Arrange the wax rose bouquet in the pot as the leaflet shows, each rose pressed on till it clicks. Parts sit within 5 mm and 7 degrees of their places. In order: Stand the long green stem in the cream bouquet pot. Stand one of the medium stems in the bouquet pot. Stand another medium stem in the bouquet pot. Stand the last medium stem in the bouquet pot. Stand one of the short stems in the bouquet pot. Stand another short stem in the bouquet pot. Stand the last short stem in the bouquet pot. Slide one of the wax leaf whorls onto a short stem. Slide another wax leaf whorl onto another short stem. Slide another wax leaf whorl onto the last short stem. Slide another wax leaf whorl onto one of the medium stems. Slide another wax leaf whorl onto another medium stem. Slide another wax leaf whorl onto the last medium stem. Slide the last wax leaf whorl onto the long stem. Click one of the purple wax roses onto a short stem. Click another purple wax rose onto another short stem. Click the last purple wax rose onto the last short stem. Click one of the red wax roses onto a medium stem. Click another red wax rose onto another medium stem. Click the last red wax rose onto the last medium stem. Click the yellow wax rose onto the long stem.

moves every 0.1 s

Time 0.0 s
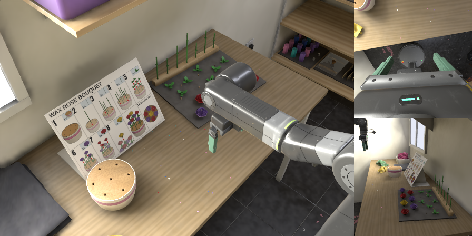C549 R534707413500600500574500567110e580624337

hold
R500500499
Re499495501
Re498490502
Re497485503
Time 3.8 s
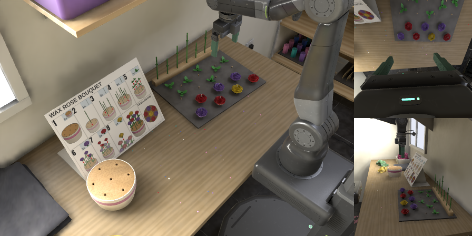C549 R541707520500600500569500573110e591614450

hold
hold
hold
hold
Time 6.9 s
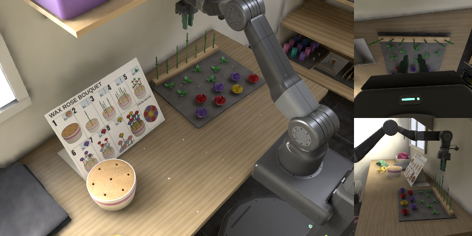C549 R509730586500600500569500573025e552659505

hold
R500507502
R500516504501500500500
R501520504
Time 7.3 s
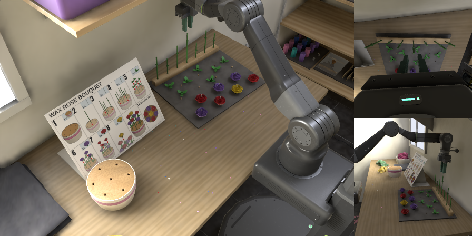C549 R509734588500600500569500573025e551661506

R501519501
R501522500
R500525499
R500519499
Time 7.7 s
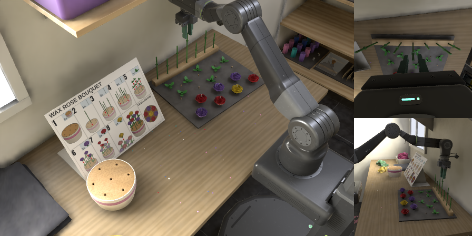C549 R509745588500600500569500573025e551663508

R500510499
R501504499
hold
hold
R500499498500500500476
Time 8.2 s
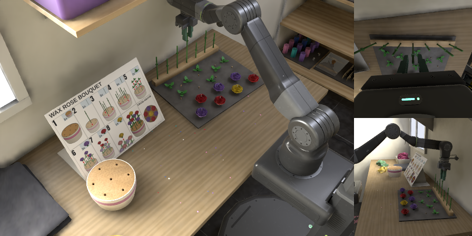C549 R509746588500600500569500573025e550664508

hold
hold
hold
hold
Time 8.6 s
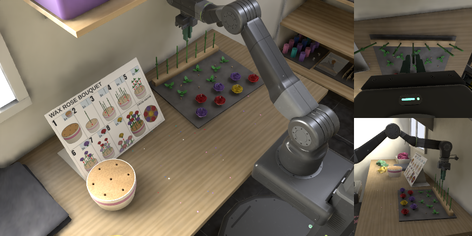C549 R509746588500600500569500573014e550664508

hold
hold
hold
R501488499500500500504
R501477499
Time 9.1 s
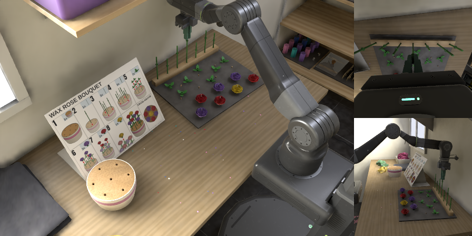C549 R509746588500600500569500573005e550664508

R502471495
R504472489
R507479474
R509487460
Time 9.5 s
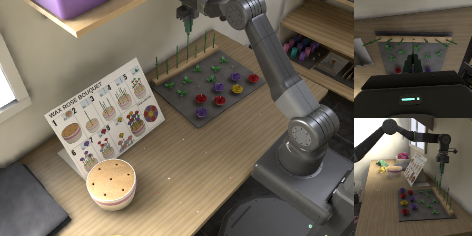C549 R510735585500600500569500573005e553655503

R504490449
R496490445
R486490446
R479491448
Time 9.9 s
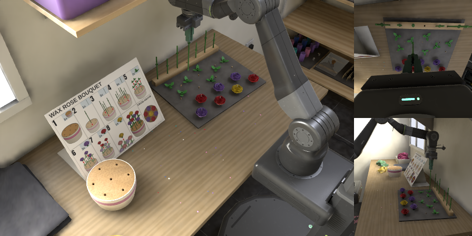C549 R509730561500600501569500573005e557640488

R476491449
R476491449
R476490449
R475491449
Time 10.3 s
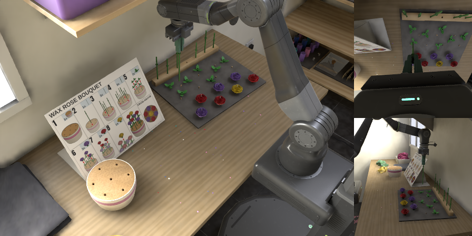C549 R498727539500600501569499572005e555633475

R476491449
R476492449
R476493449
R476495449
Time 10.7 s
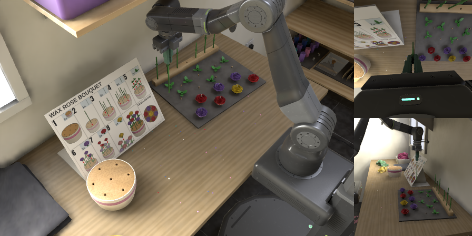C549 R489724520500600501569499573005e554630463

R476496450
R476497450
R476498449
R476499449
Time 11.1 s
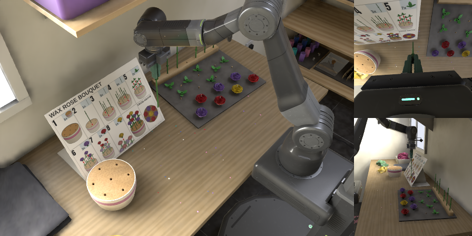C549 R477723496500600501569499573005e551629453

R476499449
R476499449
R476498449
R476498449
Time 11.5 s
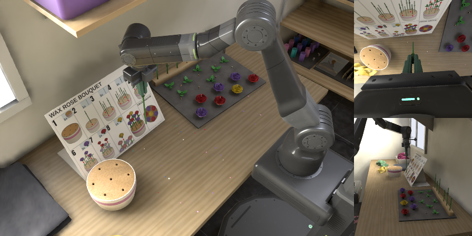C549 R466722474501600501569499572005e547630444

R476499450
R477499450
R477498450
R477498449
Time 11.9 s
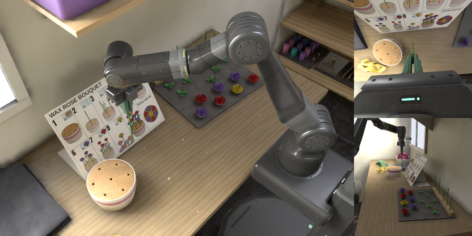C549 R456722454501600501569499572005e541634435

R476498449
R476498449
R477499450
R478499453
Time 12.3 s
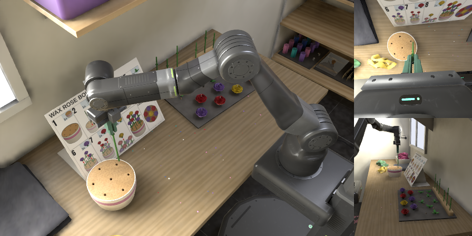C549 R444722430501600501569499572005e534641425

R483498463
R489498474
R495499487
hold
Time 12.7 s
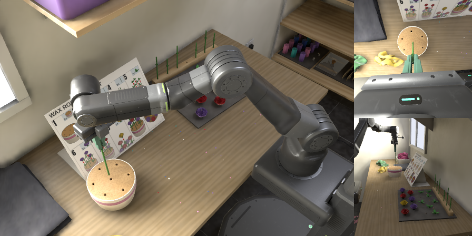C549 R438722418500600501569499573005e530646419

R501499500
hold
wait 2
R503499501
R503499502
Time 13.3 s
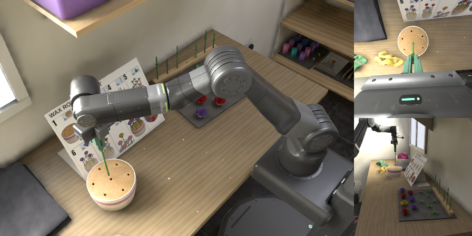C549 R438722418500600500569500573005e530646419

hold
hold
hold
R504501496
R507503493
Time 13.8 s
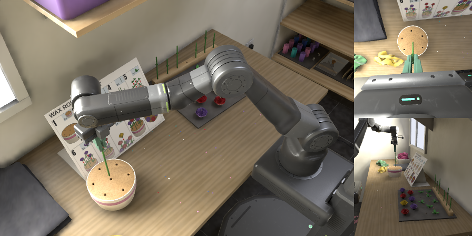C549 R439722417500600500569500573005e530646419

R506503494
R504504497
R502506499
R502508500
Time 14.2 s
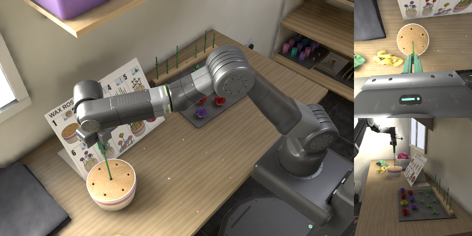C549 R440725416500600500569500573005e531645418

R502510500
R501513500
R501516500
R501517500
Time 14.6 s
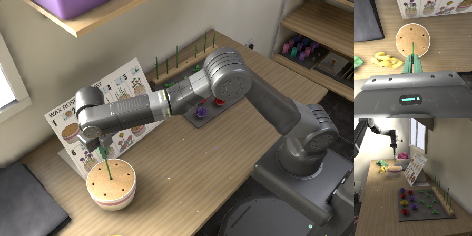C549 R440731416501600500569499573005e529647418

R502513500
R502509500
hold
R501501500
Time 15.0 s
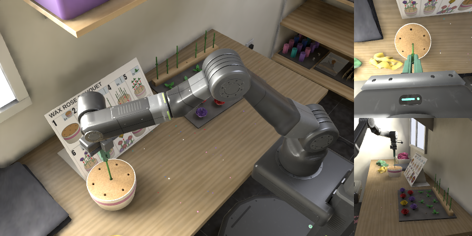C549 R440735416500600500569500573005e529647418

hold
hold
R501500500500500501519
hold
hold
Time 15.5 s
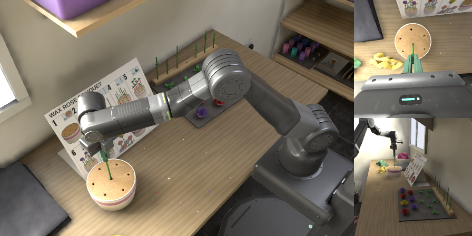C549 R440735416500600500569500573005e528648418

hold
hold
R502499501
hold
